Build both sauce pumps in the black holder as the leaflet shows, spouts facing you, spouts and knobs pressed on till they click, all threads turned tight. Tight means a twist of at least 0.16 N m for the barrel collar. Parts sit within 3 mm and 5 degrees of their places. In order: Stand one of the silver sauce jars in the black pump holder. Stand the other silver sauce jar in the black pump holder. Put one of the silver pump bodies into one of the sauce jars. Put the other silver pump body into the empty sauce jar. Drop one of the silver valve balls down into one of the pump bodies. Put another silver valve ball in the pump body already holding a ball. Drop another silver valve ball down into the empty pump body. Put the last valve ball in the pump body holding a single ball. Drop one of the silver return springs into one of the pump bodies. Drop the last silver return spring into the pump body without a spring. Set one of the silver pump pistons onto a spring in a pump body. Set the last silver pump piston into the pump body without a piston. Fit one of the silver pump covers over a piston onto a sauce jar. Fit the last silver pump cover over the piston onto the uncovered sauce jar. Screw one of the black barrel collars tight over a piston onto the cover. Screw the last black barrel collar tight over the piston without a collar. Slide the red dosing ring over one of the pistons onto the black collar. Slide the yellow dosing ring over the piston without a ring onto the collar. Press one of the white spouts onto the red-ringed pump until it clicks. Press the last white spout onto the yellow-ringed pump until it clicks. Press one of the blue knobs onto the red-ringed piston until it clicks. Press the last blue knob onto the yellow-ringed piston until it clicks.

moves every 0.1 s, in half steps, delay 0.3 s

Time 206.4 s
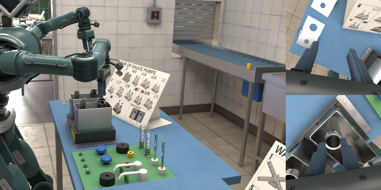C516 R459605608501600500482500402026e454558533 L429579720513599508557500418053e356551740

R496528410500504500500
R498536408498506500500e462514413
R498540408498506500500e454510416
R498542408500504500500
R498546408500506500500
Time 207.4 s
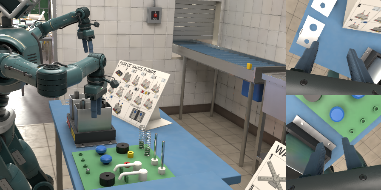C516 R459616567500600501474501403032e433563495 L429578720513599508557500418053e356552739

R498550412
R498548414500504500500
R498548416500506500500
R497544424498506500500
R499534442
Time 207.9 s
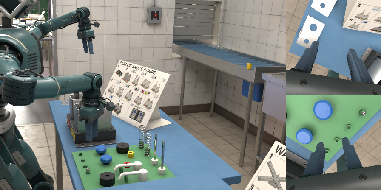C516 R458630542500600500470500405032e415564481 L429579720513599508557500418053e356552740

R498522460500502500500
R498510480
hold
hold
hold
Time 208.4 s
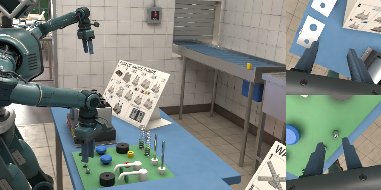C516 R457640524500600500466500406032e403563476 L429579720513599508557500418053e356552739

hold
R502500502
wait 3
R500514500
R500528500
R500534500
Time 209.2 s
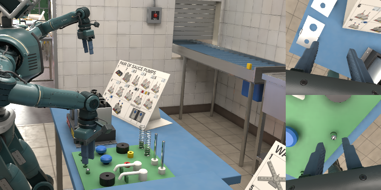C516 R458640524500600500466500406032e403563476 L429579720513599508557500418053e356552739

R500532498
R498530500
R498526500
R500514500
hold
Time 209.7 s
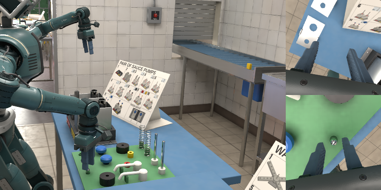C516 R458647524500600500466500406032e405565477 L429579720513599508557500418053e356552739

R500500500
R500500500500500500474
hold
hold
hold
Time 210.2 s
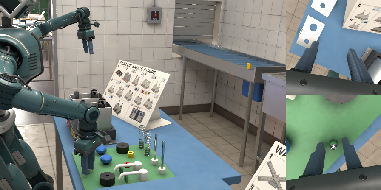C516 R457650524500600500466500406032e406566477 L429579720513599508557500418053e356552739

hold
hold
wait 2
R500482500
R500460500
R499436508
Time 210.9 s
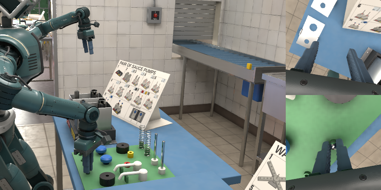C516 R457650524500600500466500406012e406566477 L429579720513599508557500418053e356552739

R496420518
R491414537500498500500
R487416555500496500500
R485426574500494502500e539490512
R482436584500494502500
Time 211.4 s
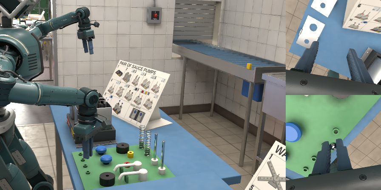C516 R457635527500600500466500406012e403563476 L429579720513599508557500418053e356552739

R480446590500494500500
R479456596500494500500
R479462598500494502500
R479466600500494502500e586490560
R479472602500494500500
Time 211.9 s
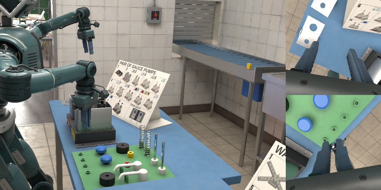C516 R452617548501600500471500404012e414561481 L429579720513599508557500418053e356551739

R477474602502494500500
R477478604502494500500
R477480602500492500500
R477482600500492500500
R480486592502494500500
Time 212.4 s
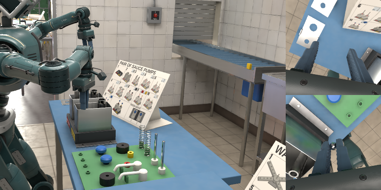C516 R446608576500600500476500403012e437560499 L429579720513599509557500418053e356552740

R484490572502496500500
R490492549
R494496525502498500500
hold
hold
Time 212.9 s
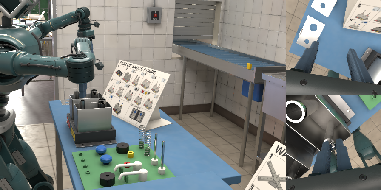C516 R440604600500600499482499402012e452558524 L429579720513599509557500418053e356552740

hold
hold
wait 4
R502512498
R502522496
R502524498e500506496
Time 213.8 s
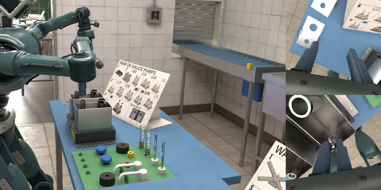C516 R440604601500600500482500402012e453558528 L429579720513599508557500418053e356552739

R500518500
R500510500
R500504500500500500514
hold
hold
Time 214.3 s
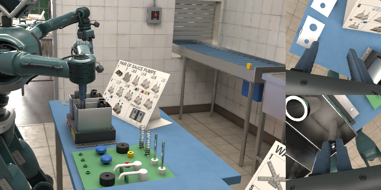C516 R440608601500600500482500402012e452559527 L429578720513599508557500418053e356551739

hold
R500496500
R500482500
R502466500
R512456497
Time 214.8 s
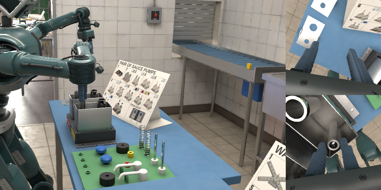C516 R440609601500600500482500402026e452559527 L429579720513599508557500418053e356552740

R527460491500500502520
R553478481
R576500473
R590516470
R592526470
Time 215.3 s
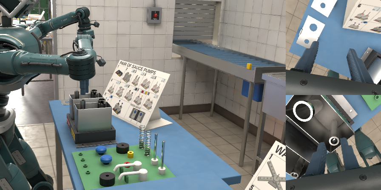C516 R443600600500600500482500402031e452555526 L429579720513599508557500418053e356552740

R592532470
R592536472
R590538472
R590538472
R588540472
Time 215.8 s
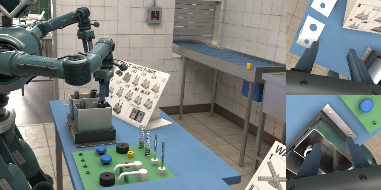C516 R466605593499600500482500402046e450559519 L429579720513599508557500418053e356552740

R588540472
R584540474
R576536475
R559528483
R539520488
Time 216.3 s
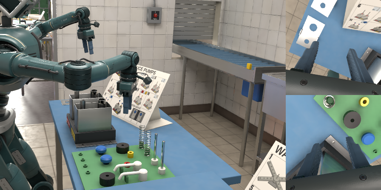C516 R491615585499600500482500402046e450563521 L429579720513599508557500418053e356552740

R520510496
hold
hold
hold
hold
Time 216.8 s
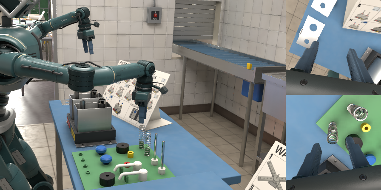C516 R505622580499600500482500402046e452566526 L429579720513599508557500418053e356552740

hold
R500512502
R500526502
R500532502
R500532502500500498500
R500530500
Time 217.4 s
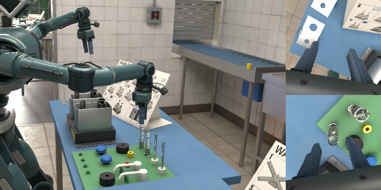C516 R505624580500600500482500402046e452566527 L429579720513599508557500418053e356552740

R500526500
R500516500
hold
R500500500
R500500500500500500466
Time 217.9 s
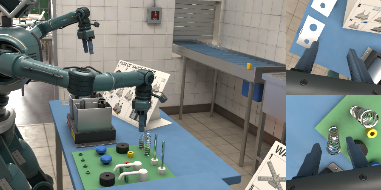C516 R505632581500600500482500402046e452570527 L429579720513599508557500418053e356552740

hold
hold
hold
hold
hold
hold
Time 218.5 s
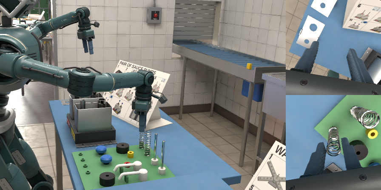C516 R505632581500600500482500402025e452570527 L429579720513599508557500418053e356552740

hold
R500484500
R500468500
R498456500
R496452502
R491442511
R480436522
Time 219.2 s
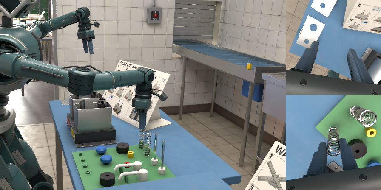C516 R505629581501600500482500402023e452568527 L429579720513599508557500418053e356552740

R463434539
R449436557e507466513
R442440566
R438444566500500502500
R438450566
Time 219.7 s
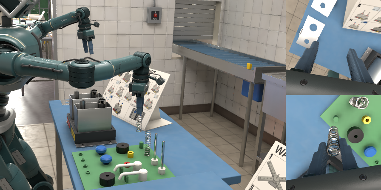C516 R500613586501600500482500402023e452562527 L429579720513599508557500418053e356552740

R438452568
R436454570
R436454570
R436458572
R434460572e499460556
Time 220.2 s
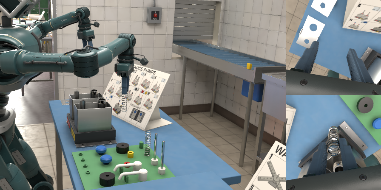C516 R483598604500600500482500402023e454554535 L429579720513599508557500418053e356552739

R432462572e493448557
R432464572
R432468574
R434474572
R442488564
